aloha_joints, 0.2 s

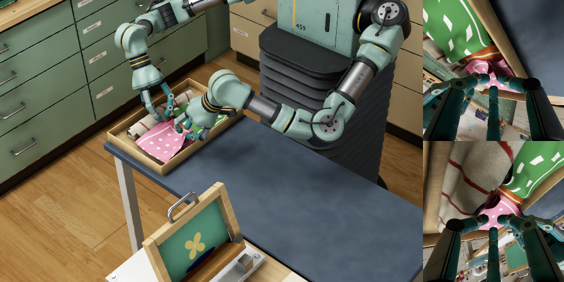R joints 56 47 -43 94 -121 100 94, 547 -219 69, 15 56 -82, -8 83 55, 19, tips 0 -19 146, 14 8 146, -15 9 146. L joints 63 7 -56 88 -145 97 124, 545 -116 65, 15 -55 -82, 8 83 -55, 17, tips 0 18 146, 14 -8 146, -14 -8 146. Torso joints 302. Base. Camera 1540 979 1324, -53 -53 -66, -68 74 -5
[1.098, 0.127, -0.979, 1.535, -2.538, 1.695, 2.171, 0.12, 0.000, 0.018, 0.146, 0.014, -0.008, 0.146, -0.014, -0.008, 0.146, 0.981, 0.826, -0.755, 1.644, -2.105, 1.746, 1.632, 0.13, 0.000, -0.019, 0.146, 0.014, 0.008, 0.146, -0.015, 0.009, 0.146, 0.302, 0.000, 0.000, 0.000]

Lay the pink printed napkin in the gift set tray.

[1.101, 0.128, -0.978, 1.537, -2.536, 1.697, 2.171, 0.17, 0.000, 0.020, 0.147, 0.018, -0.010, 0.146, -0.017, -0.010, 0.146, 0.986, 0.826, -0.756, 1.643, -2.103, 1.750, 1.632, 0.17, 0.000, -0.020, 0.147, 0.017, 0.010, 0.146, -0.017, 0.010, 0.147, 0.302, 0.000, 0.000, 0.000]
